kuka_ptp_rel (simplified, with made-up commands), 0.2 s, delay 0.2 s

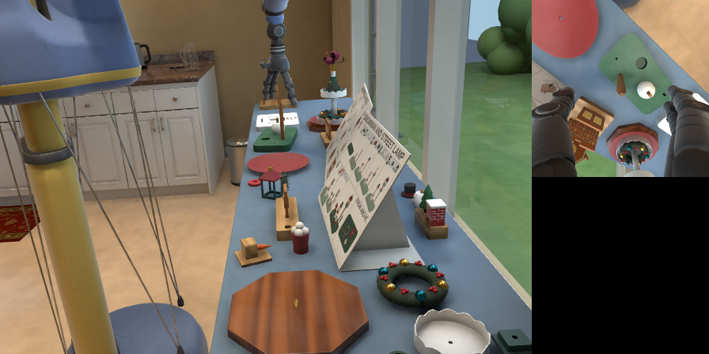R joints 92 11 -112 88 -68 2 73, 774 71 212, 1 1 -100, -7 100 1, 152, tips 0 -89 177, 15 88 179, -15 88 179. Torso joints 912. Base. Camera -183 -1573 570, 43 83 -35, 87 -49 -8

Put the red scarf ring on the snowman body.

PTP_REL {A1 -0.01, A2 1.12, A3 0.14, A4 2.14, A5 -0.08, A6 -0.82, A7 0.87}
GRIP(139.5)
SET_thumb({thumb_x 0.0, thumb_y 13.5, thumb_z 0.4})
SET_index({index_x 0.0, index_y -12.1, index_z -0.1})
SET_middle({middle_x 0.0, middle_y -12.5, middle_z 0.2})
